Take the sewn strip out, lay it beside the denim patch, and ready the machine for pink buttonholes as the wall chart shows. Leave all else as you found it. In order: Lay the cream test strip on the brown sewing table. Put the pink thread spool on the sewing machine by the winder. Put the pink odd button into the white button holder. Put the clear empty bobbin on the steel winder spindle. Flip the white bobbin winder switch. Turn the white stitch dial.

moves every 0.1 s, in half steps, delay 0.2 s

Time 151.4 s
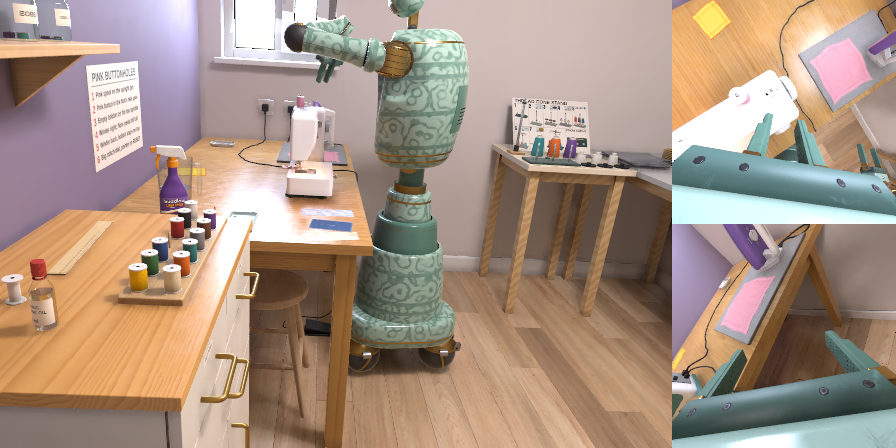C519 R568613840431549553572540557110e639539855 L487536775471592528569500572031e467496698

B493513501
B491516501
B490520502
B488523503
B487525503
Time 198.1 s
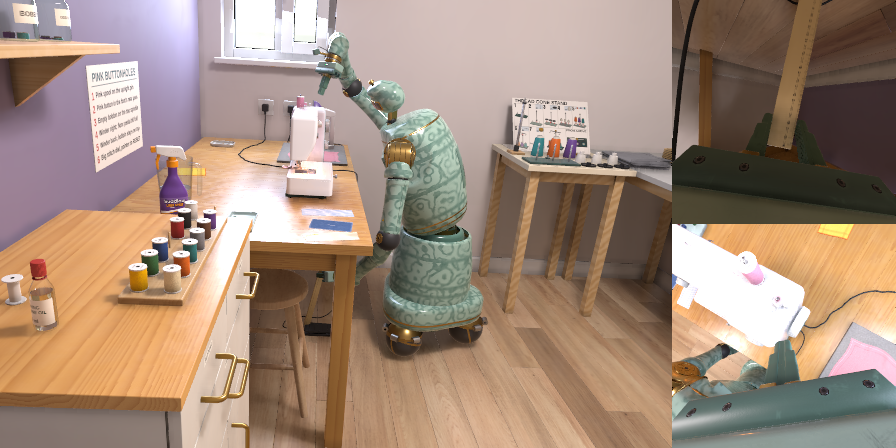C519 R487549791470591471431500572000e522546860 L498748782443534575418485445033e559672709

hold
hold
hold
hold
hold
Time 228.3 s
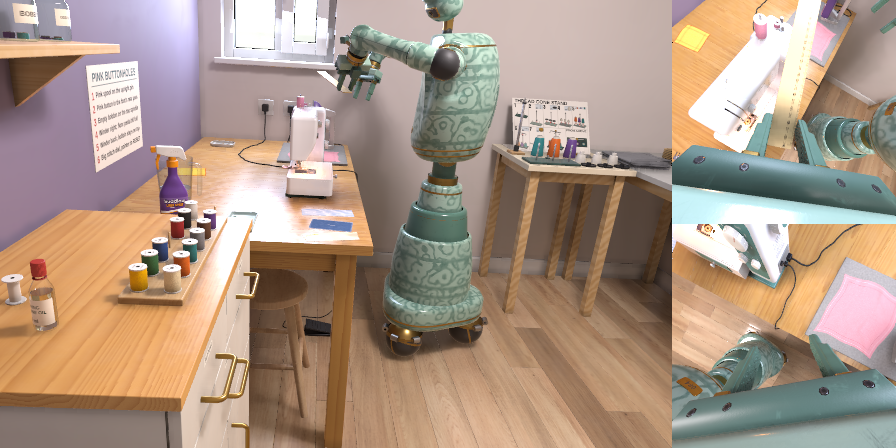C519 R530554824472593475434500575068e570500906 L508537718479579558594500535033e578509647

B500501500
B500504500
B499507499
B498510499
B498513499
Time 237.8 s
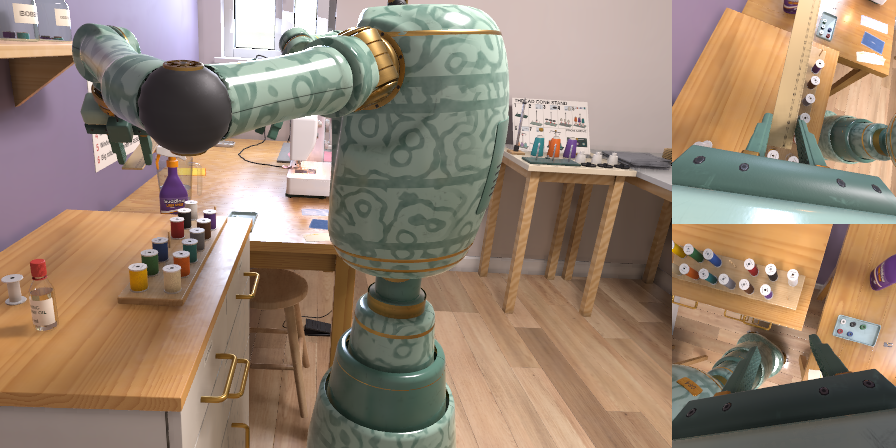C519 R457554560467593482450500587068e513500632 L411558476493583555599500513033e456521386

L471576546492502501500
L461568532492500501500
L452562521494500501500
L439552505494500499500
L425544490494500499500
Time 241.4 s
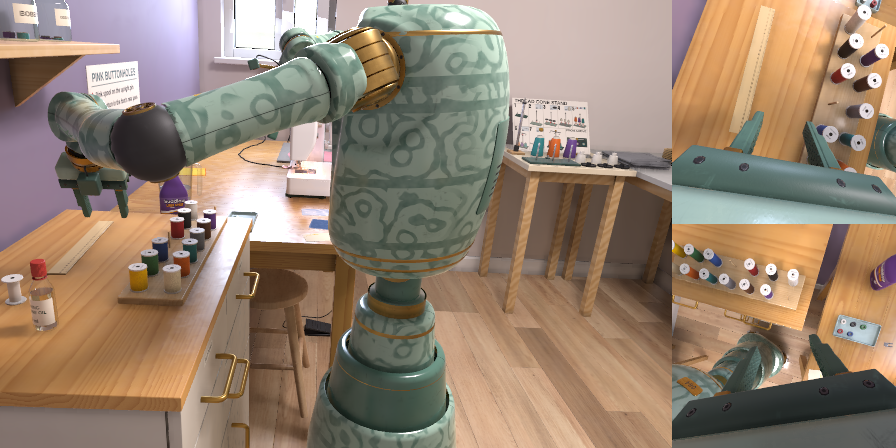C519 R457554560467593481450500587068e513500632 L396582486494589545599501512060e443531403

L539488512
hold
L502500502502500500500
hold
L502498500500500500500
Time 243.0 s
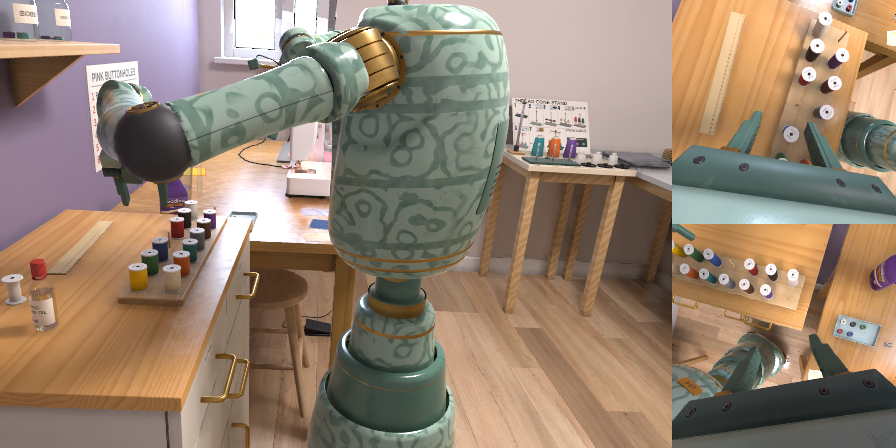C519 R457554560467593482450500587068e513500632 L408579490495589545599500511060e444531402

done
